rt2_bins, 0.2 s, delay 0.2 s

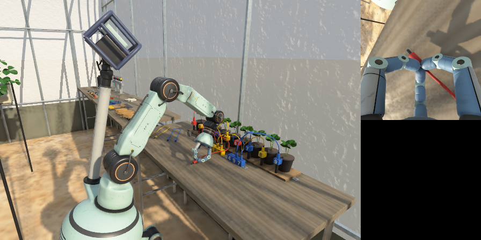R 359 -17 31, -56 -14 -82, 79 20 -57, 4, tips 0 -10 130, 9 4 133, -9 4 133. Base. Camera -232 -827 561, 50 81 -30, 85 -52 -1

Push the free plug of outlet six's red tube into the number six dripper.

0 128 128 128 128 128 128 255 128 128 128 128 128 128 128 128 128 128 128 128
